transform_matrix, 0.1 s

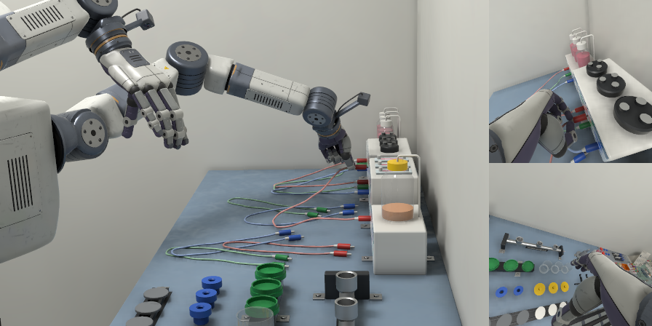R 441 75 346, 0 0 -100, 100 0 0, 96, tips 15 -12 123, 21 106 124, 4 106 125, -13 107 122, -28 104 102. L 311 864 84, 30 19 -93, 61 -79 3, 0, tips 16 -37 106, 19 -53 107, 7 -45 63, -10 -43 56, -22 -42 51. Base. Camera 1346 -791 614, -62 74 -25, 78 63 -5
right matrix: 0.000 1.000 0.002 0.441 1.000 0.000 0.002 0.075 0.002 0.002 -1.000 0.346; gripper: 0.096; thumb: 0.015 -0.012 0.123; index: 0.021 0.106 0.124; middle: 0.004 0.106 0.125; ring: -0.013 0.107 0.122; little: -0.028 0.104 0.102
left matrix: 0.733 0.610 0.301 0.311 0.580 -0.792 0.193 0.864 0.356 0.033 -0.934 0.084; gripper: 0.000; thumb: 0.016 -0.037 0.106; index: 0.019 -0.053 0.107; middle: 0.007 -0.045 0.063; ring: -0.010 -0.043 0.056; little: -0.022 -0.042 0.051
base: 0.000 0.000 0.000

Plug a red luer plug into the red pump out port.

right matrix: -0.001 1.000 0.003 0.440 1.000 0.001 0.002 0.074 0.002 0.003 -1.000 0.347
left matrix: 0.735 0.605 0.307 0.324 0.575 -0.795 0.190 0.869 0.360 0.037 -0.932 0.081; thumb: 0.018 -0.044 0.103; index: 0.020 -0.047 0.105; ring: -0.010 -0.043 0.055
